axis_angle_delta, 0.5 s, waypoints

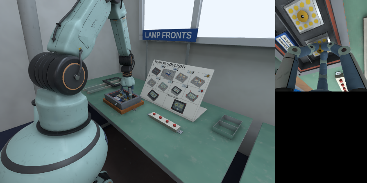R 357 216 52, 0 1 -100, 68 -74 0, 9, tips 0 -14 145, 10 2 144, -6 12 145. Base. Camera -64 -452 450, 55 73 -41, 80 -60 -1

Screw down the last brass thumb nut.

position: -0.2 -0.1 0.1; gripper: 1.4; thumb: 0.0 -0.4 0.0; index: 0.3 0.2 0.0; middle: -0.3 0.2 0.0
base: 0.0 0.0 0.0
